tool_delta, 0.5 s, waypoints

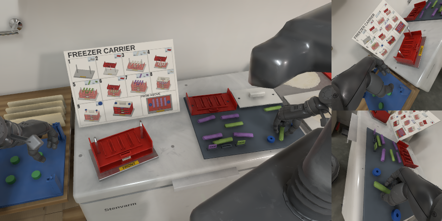R 449 759 672, 0 100 0, -93 0 36, 10, tips 15 29 125, 16 65 126, 6 43 75, -10 41 66, -22 39 59. L -332 589 448, 0 100 0, -24 1 -97, 31, tips 15 -24 124, 23 -70 125, 6 -70 125, -10 -40 66, -21 -39 60. Base. Camera 782, 0 69 72, 100 0 0

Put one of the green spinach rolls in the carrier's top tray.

R500500500500500500490t500512497i501488497m500500498r500500498l501501497 L500500500500500500501t500500500i500500500m500500500r500500499l500500500 B500500500
